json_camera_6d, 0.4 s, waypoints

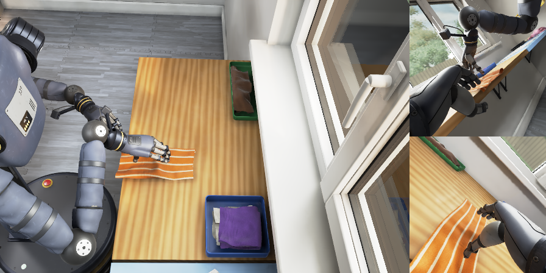R -178 64 1218, 17 56 81, 98 -21 -6, 91, tips 15 -5 124, 21 100 126, 4 101 125, -12 101 122, -28 102 104. L -334 10 1305, 51 83 23, -50 8 86, 45, tips 15 -17 124, 21 -77 125, 4 -77 125, -13 -77 122, -27 -79 109. Base. Camera 1846, 5 -59 -80
{"right": {"position": [-0.178, 0.064, 1.218], "rotation": [-0.137, -0.802, 0.581, 0.975, -0.213, -0.064], "gripper": 0.091, "thumb": [0.015, -0.005, 0.124], "index": [0.021, 0.100, 0.126], "middle": [0.004, 0.101, 0.125], "ring": [-0.012, 0.101, 0.122], "little": [-0.028, 0.102, 0.104]}, "left": {"position": [-0.334, 0.010, 1.305], "rotation": [-0.694, 0.556, -0.457, -0.505, 0.077, 0.860], "gripper": 0.045, "thumb": [0.015, -0.017, 0.124], "index": [0.021, -0.077, 0.125], "middle": [0.004, -0.077, 0.125], "ring": [-0.013, -0.077, 0.122], "little": [-0.027, -0.079, 0.109]}, "base": [0.000, 0.000, 0.000]}

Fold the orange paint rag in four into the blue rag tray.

{"right": {"position": [-0.189, 0.071, 1.207], "rotation": [-0.307, -0.779, 0.547, 0.897, -0.429, -0.107], "gripper": 0.084, "thumb": [0.015, -0.004, 0.125], "index": [0.021, 0.096, 0.126], "middle": [0.004, 0.094, 0.125], "ring": [-0.012, 0.094, 0.122], "little": [-0.028, 0.095, 0.107]}, "left": {"position": [-0.334, 0.010, 1.305], "rotation": [-0.694, 0.556, -0.457, -0.505, 0.077, 0.860], "gripper": 0.046, "thumb": [0.015, -0.016, 0.124], "index": [0.021, -0.076, 0.125], "middle": [0.004, -0.077, 0.125], "ring": [-0.013, -0.077, 0.122], "little": [-0.028, -0.079, 0.109]}, "base": [0.000, 0.000, 0.000]}
